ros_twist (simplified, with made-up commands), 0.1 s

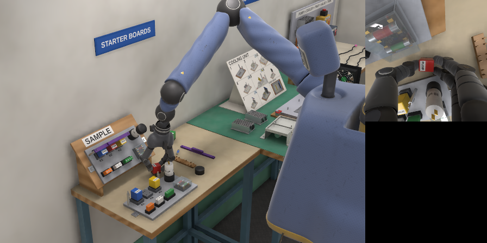R 688 101 43, 20 2 -98, -47 -88 -11, 29, tips 0 -25 176, 15 25 178, -15 26 178. Camera -343 1392 1069, 51 -74 -45, -83 -56 -1

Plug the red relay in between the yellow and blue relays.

twist: {linear: {x: 0.000, y: 0.000, z: 0.000}, angular: {x: 0.00, y: 0.00, z: 0.00}}
gripper: {position: 0.014}
thumb: {thumb_x: 0.000, thumb_y: -0.002, thumb_z: 0.016}
index: {index_x: 0.000, index_y: -0.014, index_z: -0.002}
middle: {middle_x: 0.000, middle_y: 0.000, middle_z: 0.000}
